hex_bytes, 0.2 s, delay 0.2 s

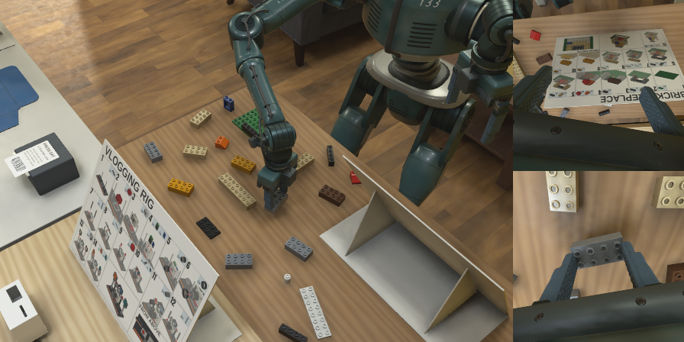R 45 1090 921, -1 100 0, 57 1 82, 57. L 406 724 811, 0 100 0, 33 0 -95, 110. Base. Camera 1144, 0 73 68, 100 0 0

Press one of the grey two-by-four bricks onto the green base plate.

9A09DC7B97F98078E1939800800800800800800000800800800
